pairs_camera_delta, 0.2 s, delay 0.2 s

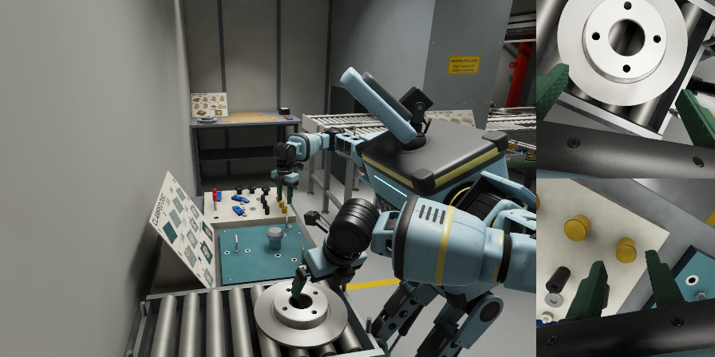R 70 89 1403, 2 94 34, 76 21 -61, 40. L 112 224 709, -17 70 70, 91 -15 38, 110. Base. Camera 622, -1 -94 -34

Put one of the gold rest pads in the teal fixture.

R: position x=+0 y=+5 z=+2 rotation rx=+0.0 ry=+0.0 rz=+0.1 | L: position x=+0 y=+0 z=+0 | base forward=+0 left=+0 turn_left=+0.0
